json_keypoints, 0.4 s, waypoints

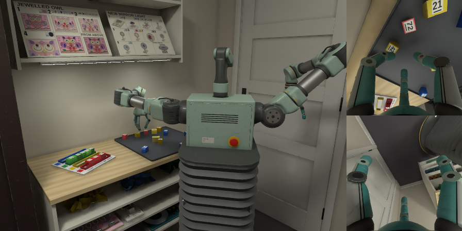R 347 -362 238, 0 0 -100, 0 100 0, 142, tips 0 -82 147, 71 41 147, -71 41 147. L 500 534 82, 0 0 -100, 51 -86 0, 46, tips 0 31 147, 27 -16 147, -27 -16 146. Base. Camera -1050 -6 584, 95 19 -25, 20 -98 -1
{"right": {"points": [347.4, -362.3, 357.8, 347.2, -443.3, 237.8, 347.1, -281.2, 237.9], "thumb": [0.0, -81.8, 146.7], "index": [70.7, 40.8, 146.7], "middle": [-70.7, 40.8, 146.7]}, "left": {"points": [500.5, 534.2, 202.0, 516.7, 505.6, 82.0, 483.3, 562.0, 82.0], "thumb": [0.0, 30.9, 146.5], "index": [26.5, -15.6, 146.6], "middle": [-26.5, -15.6, 146.4]}, "base": [0.0, 0.0, 0.000]}

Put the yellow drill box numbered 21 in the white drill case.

{"right": {"points": [347.2, -363.1, 357.6, 347.1, -444.0, 237.5, 347.0, -281.9, 237.8]}, "left": {"points": [609.1, 463.2, 184.7, 618.7, 431.7, 64.7, 600.9, 494.8, 64.6], "thumb": [0.0, 30.6, 147.0], "index": [27.0, -15.0, 146.7], "middle": [-26.6, -15.8, 146.4]}}
